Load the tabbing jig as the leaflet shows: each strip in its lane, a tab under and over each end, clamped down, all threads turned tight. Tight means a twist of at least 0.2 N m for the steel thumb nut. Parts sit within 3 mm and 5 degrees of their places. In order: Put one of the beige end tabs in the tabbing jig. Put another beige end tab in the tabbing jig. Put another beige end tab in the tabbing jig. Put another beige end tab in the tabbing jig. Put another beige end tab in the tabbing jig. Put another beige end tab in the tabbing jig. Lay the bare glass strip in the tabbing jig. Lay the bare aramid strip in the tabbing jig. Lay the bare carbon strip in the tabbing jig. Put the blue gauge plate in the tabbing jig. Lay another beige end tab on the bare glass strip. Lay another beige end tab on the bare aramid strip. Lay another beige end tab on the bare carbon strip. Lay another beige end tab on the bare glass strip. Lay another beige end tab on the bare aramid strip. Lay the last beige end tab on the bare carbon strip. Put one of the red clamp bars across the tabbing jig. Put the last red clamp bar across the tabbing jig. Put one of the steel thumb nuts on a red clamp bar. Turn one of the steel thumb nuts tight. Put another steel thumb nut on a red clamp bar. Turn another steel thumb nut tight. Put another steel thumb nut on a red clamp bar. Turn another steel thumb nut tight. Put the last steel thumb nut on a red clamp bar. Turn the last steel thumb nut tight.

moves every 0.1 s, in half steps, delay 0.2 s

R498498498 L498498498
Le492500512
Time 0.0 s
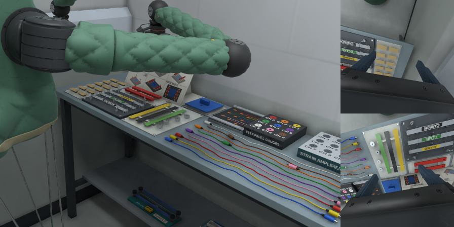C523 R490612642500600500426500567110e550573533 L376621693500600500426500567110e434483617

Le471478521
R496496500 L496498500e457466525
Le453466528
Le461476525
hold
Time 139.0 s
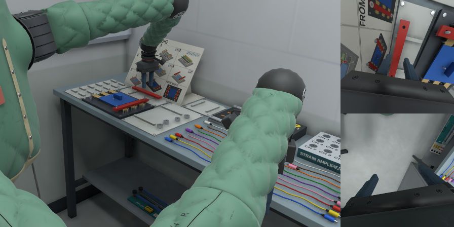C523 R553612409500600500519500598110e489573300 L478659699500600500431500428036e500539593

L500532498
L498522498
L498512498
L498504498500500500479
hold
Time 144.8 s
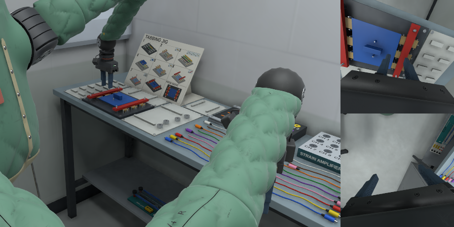C523 R552612409500600500519500598110e489573300 L435652675500600500419500559037e484509597

L578498429500470498500
L576496429500470500500
L578494427498470500500e562494428
L578496427498470500500e556496428
L580498427500468500500e558500424
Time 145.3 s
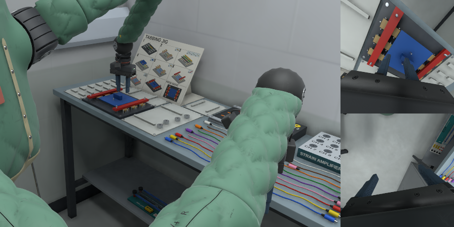C523 R553612409500600500519500598110e489573300 L457652656500600500406500534037e499504580

L580496429500470500500
L580496429500470498500
L576498429500470498500
L576496431500470500500e549508414
L578496429498470500500
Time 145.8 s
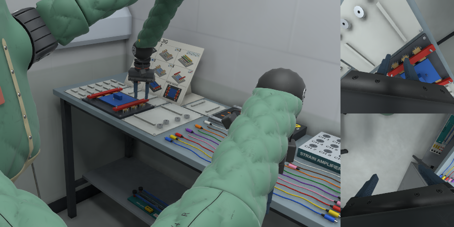C523 R553612409500600500519500598110e489573300 L479652637500600500400500505037e512502559

L578500429498470498500
L574510434500472498500
L562522444500474500500e538530433
L539530465500480500500
L514532488500490498500
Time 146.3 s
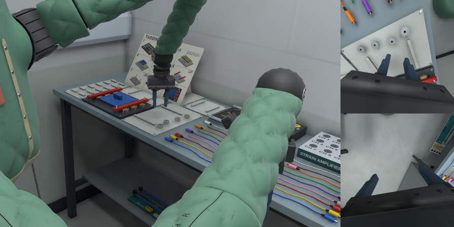C523 R553612409500600500519500598110e490573300 L500654618500600500403500477037e522504538

L500520498500496498500
hold
hold
L498494496500500500500
hold
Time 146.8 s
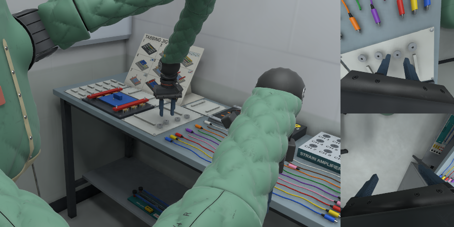C523 R552612409500600500519500598110e489573300 L504660616500600500405500470037e524507538

hold
hold
hold
L496496500
L494496500
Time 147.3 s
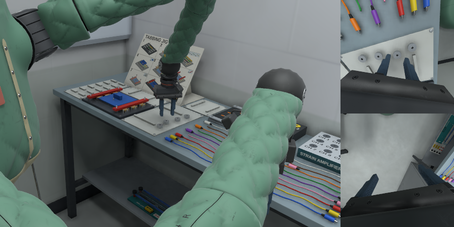C523 R553612409500600500519500598110e490573300 L504660615500600500405500470037e524508538

hold
hold
hold
L500514498
L500532500
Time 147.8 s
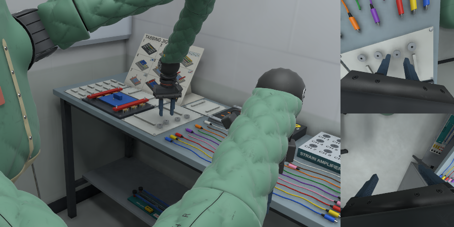C523 R553612409500600500519500598110e489573300 L504660615500600500405500470037e524508538

L498534500e510536512
L498526498e506528510
L496518498
L496508498
L500500498
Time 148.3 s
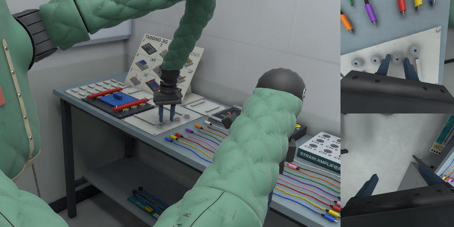C523 R553612409500600500519500598110e490573300 L504669616500600500405500470037e524513543

L500500498500500500476
L498498498
hold
hold
L498492500
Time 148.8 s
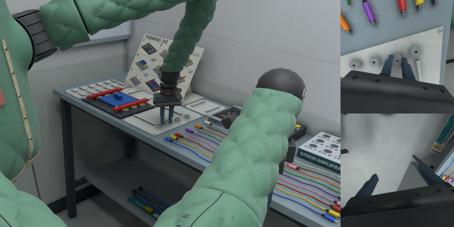C523 R553612409500600500519500598110e490573300 L504669615500600500405500470024e525514543

L496466500500494498500
L494438502500484498500
L479424523500456500500e503482472
L460430547500430502500e504498490
L446450570500418500500e503520518
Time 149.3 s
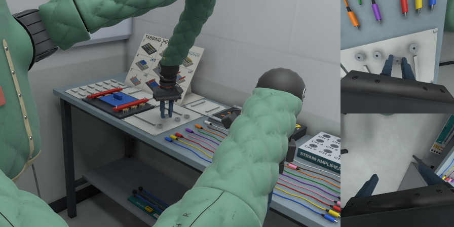C523 R553612409500600500519500598110e489573300 L502659618500600500411500454023e524508539

L437472582500414500500e501538538
L435488586500414500500e500546550
L433492588500412500500e496552558
L433494586502414500500e494554558
L433494584502416500500e490554560
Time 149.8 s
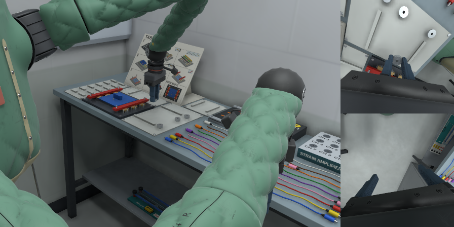C523 R553612409500600500519500598110e490573300 L486652640500600499472499404023e521515552

L433494584500416500500e486554562
L433496586500414500500e482552563
L433498586502414500500e478556565
L435498586502414500500e474552563
L433496586502414500500e470554563
